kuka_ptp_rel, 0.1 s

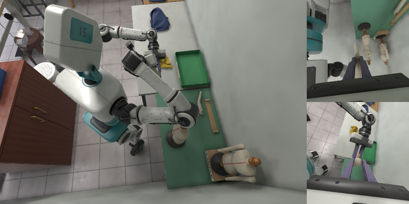R joints 141 56 -73 128 -61 102 29, 315 -190 1268, 55 10 -83, 67 -65 37, 32. L joints 98 -1 -93 62 -15 73 100, 338 -213 1151, -66 -65 -38, 71 -70 -3, 18. Torso joints 380. Base. Camera -69 -510 1950, 30 25 -92, 60 -80 -2

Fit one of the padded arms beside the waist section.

R: GRIP(0.1)
L: GRIP(54.9)
